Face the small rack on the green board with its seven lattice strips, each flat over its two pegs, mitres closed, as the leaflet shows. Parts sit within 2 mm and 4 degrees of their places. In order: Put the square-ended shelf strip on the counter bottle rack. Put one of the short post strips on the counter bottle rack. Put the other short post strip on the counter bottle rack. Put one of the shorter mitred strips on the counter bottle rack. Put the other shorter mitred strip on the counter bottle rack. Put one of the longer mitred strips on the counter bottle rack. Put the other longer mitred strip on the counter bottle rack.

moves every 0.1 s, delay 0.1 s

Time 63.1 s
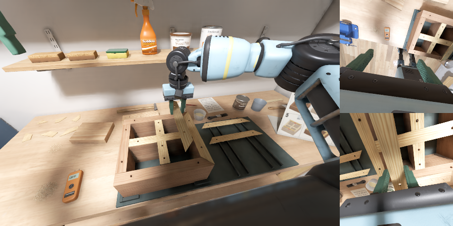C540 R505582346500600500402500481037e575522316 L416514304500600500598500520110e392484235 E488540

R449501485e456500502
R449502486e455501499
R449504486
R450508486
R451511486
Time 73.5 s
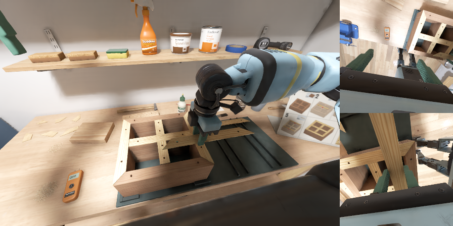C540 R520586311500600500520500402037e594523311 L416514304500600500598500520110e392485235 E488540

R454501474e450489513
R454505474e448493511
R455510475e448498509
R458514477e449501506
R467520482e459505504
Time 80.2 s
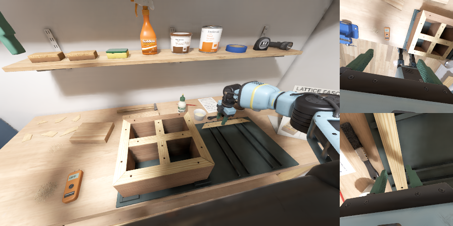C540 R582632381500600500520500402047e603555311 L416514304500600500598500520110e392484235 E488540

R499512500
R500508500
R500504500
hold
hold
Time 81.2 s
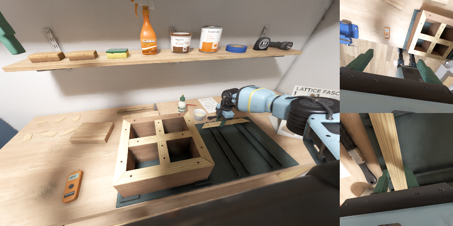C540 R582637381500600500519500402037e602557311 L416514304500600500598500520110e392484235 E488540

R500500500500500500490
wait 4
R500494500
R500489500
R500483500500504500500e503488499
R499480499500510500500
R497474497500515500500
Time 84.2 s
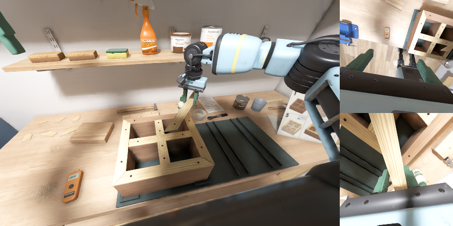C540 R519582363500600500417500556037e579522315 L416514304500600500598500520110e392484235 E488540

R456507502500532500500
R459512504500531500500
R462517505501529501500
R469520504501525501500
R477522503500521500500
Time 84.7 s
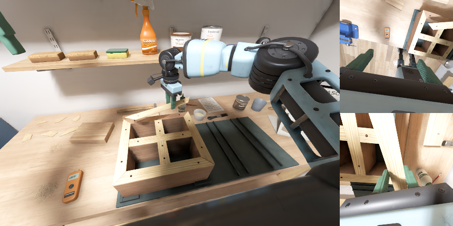C540 R498589364500600500459500591037e559526318 L416514304500600500598500520110e392484235 E488540

R485522503500516500500
R491520502500512500500
R495514501500509501500
R499508500500505501500
R501503500501502500500
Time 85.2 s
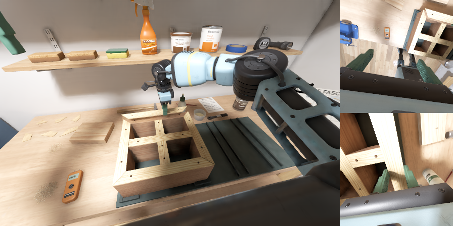C540 R493598365500600499480501598037e553530319 L416514304500600500598500520110e392484235 E488540

R500501500
R500500500500500500500
hold
hold
R500500500
R501504500500500499500
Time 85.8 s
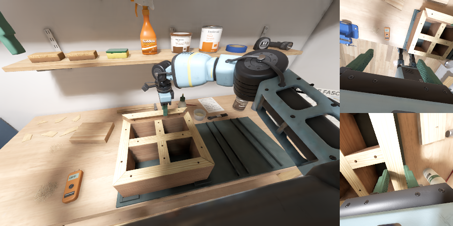C540 R493598365500600500480500598037e553530319 L416514304500600500598500520110e392484235 E488540

R502510499500500498500
R503513498500500498500e497501500
R502510499
R500507500
R500506500
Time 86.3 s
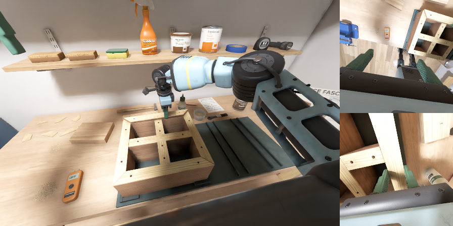C540 R494603365502600500480500598037e552532319 L416514304500600500598500520110e392484235 E488540

R500504500
R500503502
R500503501
R500503499
R501503498
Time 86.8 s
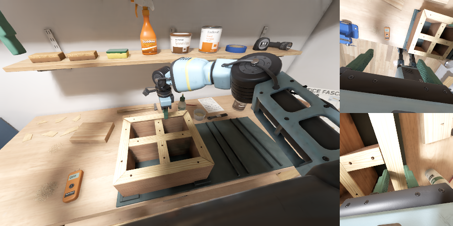C540 R493604365502600500480500598037e552532319 L416514304500600500598500520110e392484235 E488540

hold
hold
hold
R500499499
R500494500
R499493501500499499500
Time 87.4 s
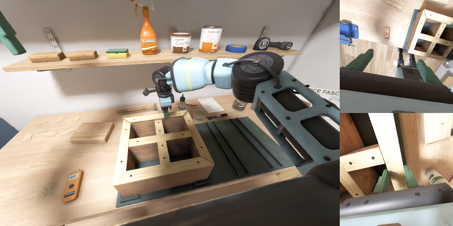C540 R494603365502600500480501598037e552531319 L416514304500600500598500520110e392484235 E488540

R500496500500499498500
R500503499
R500506500
R500506500
R500505501
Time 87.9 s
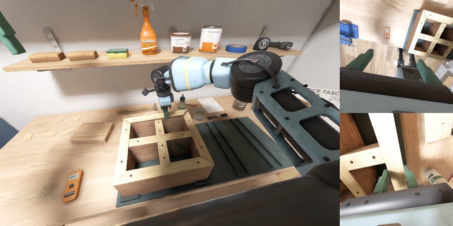C540 R494603365504600500479501598037e551532319 L416514304500600500598500520110e392484235 E488540

hold
R499502502
hold
hold
hold
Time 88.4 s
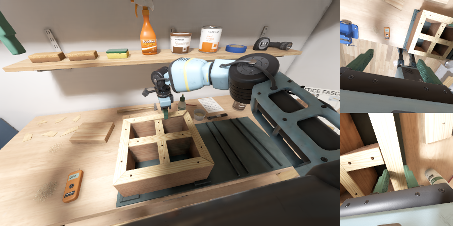C540 R493604365504600500479501598037e550532319 L416514304500600500598500520110e392484235 E488540

R500502502501500500512
hold
hold
hold
hold
hold
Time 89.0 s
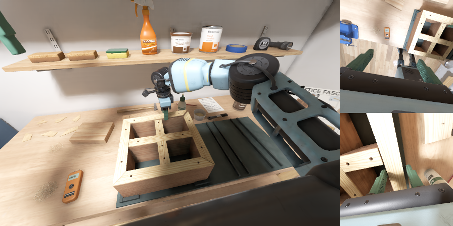C540 R493605365504600500479500598049e551532319 L416514304500600500598500520110e392484235 E488540

hold
hold
R500496500
R500489499
R504479499
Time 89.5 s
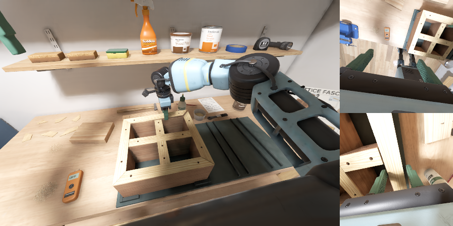C540 R494604365504600500479500598049e551532319 L416514304500600500598500520110e392484235 E488540

R510473499
R521468499
R532467497499500500540
R540469497499500501540
R545474497499500501540
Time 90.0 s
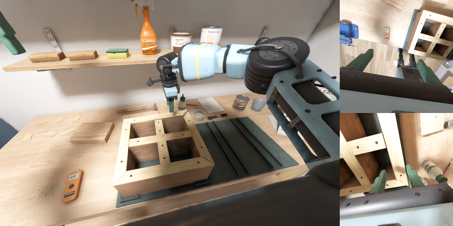C540 R504587365503600500479500598064e565521317 L416514304500600500598500520110e392484235 E488540

R547477497500500501538
R548480497
R549482497
R550485496499500501500
R551488496
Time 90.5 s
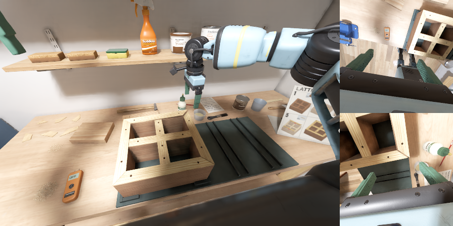C540 R530576363502600501479500598109e589517310 L416514304500600500598500520110e392484235 E488540

R551492497
R550499497e535502482
R547507497500501501500
R538514498
R527519498
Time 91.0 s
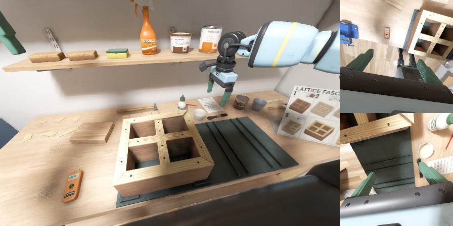C540 R557575361500600501480499598109e607520301 L416514304500600500598500520110e392484235 E488540

R514518499
R505513500
R501506500
hold
R500500500
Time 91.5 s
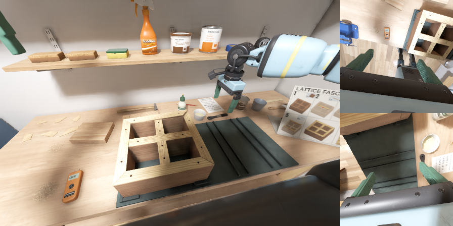C540 R563582361500600500480500598109e610523300 L416514304500600500598500520110e392484235 E488540

hold
R499500500
R495500501
R489500501500499500484
R479500502
R469500504500500500471
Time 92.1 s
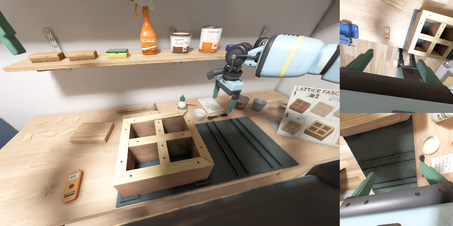C540 R560582361500600500479500598105e609522301 L416514304500600500598500520110e392484235 E488540

R459501505
R451501506500500500481e463493518
R448502506
R448503507500500499490
R448506506
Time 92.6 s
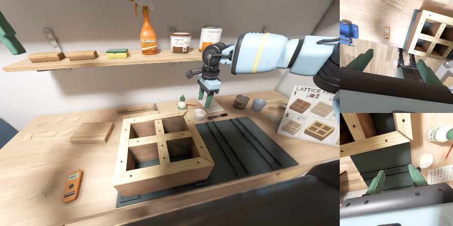C540 R538582364500600500479500598060e592520310 L416514304500600500598500520110e392484235 E488540

R448510506
R450515506
R454519506
R465523504
R476524503
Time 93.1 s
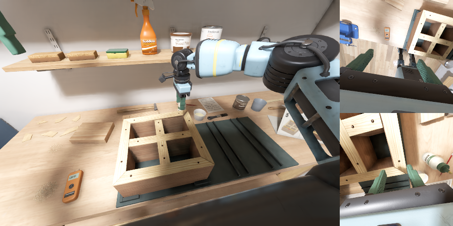C540 R508590367501600499479501598052e565526318 L416514304500600500598500520110e392484235 E488540

R488520502
R496514501
hold
R500502500
hold
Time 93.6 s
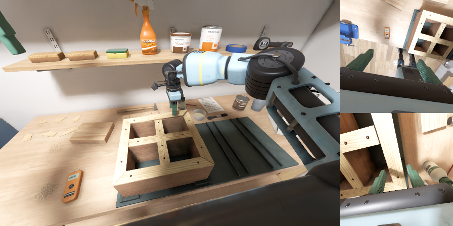C540 R504598368501600500479500598052e561529319 L416514304500600500598500520110e392484235 E488540

hold
R500503499
R500507498
R501511498
R501513498
R501512498
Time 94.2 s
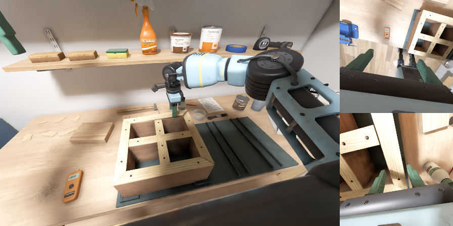C540 R504601367501600500479500598052e562531320 L416514304500600500598500520110e392484235 E488540

R500508498
R500504498
R501502497
R501500497
R500499497
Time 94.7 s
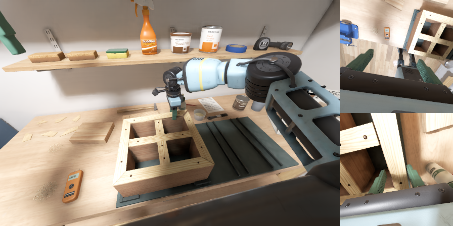C540 R504605366501600500479500598052e563532320 L416514304500600500598500520110e392484235 E488540

R500500498
R501500498
R501500498
hold
R500500499
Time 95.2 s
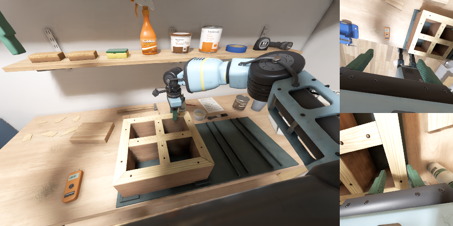C540 R504604365501600500479500598052e564531320 L416514304500600500598500520110e392484235 E488540

hold
hold
hold
R500500503
R499499505
R499495503
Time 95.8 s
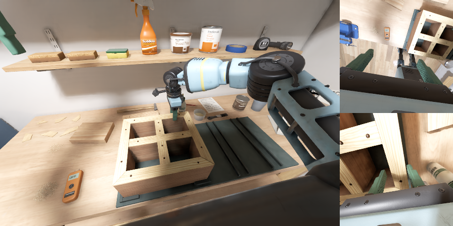C540 R504604366501600500479500598052e563531320 L416514304500600500598500520110e392484235 E488540

R500489501
R505478500e503485496
R511470498
R522464495
R533465492500500500540
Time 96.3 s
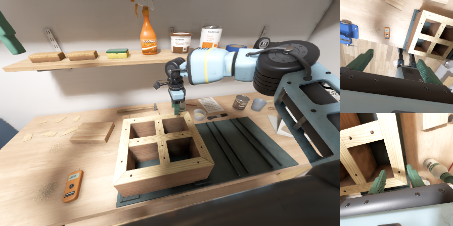C540 R509592365501600500479500598052e568524317 L416514304500600500598500520110e392484235 E488540

R542467491500500500540
R546471490499500500540
R548475490499500500538
R549478489
R551481489
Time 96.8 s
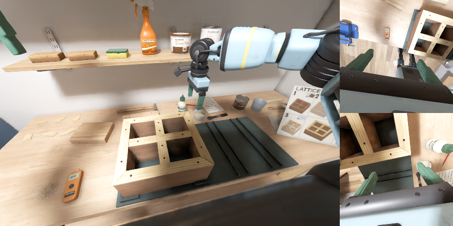C540 R534576360501600500479500598110e591516309 L416515304500600500598500520110e392484235 E488540

R551485489
R552495489
R550505490
R540515492
R528521494500500500500e521511488
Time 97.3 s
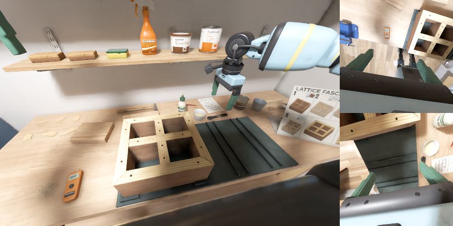C540 R560575354500600500479500598110e612520298 L416514304500600500598500520110e392484235 E488540

R515520497e511507494
R505514499
R500507500
R500502500
hold
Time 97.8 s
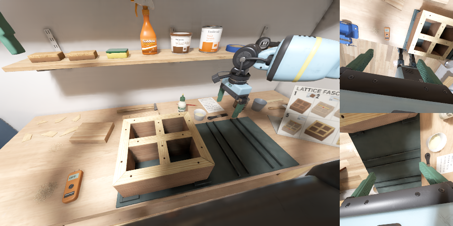C540 R564582353500600500479500598110e616522296 L416514304500600500598500520110e392484235 E488540

hold
hold
hold
hold
hold
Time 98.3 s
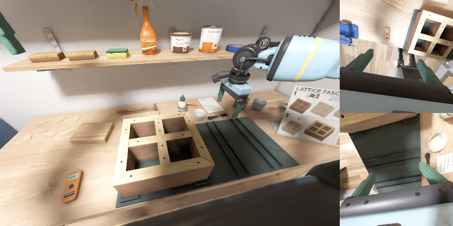C540 R564582353501600500479500598110e616522296 L416514304500600500598500520110e392484235 E488540

hold
hold
hold
hold
hold
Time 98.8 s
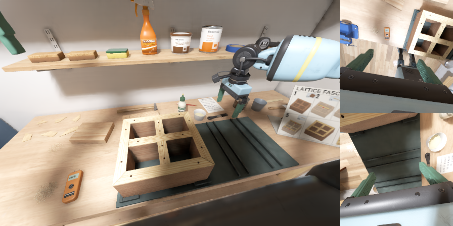C540 R564582353501600500479500598110e616522296 L416514304500600500598500520110e392484235 E488540

done
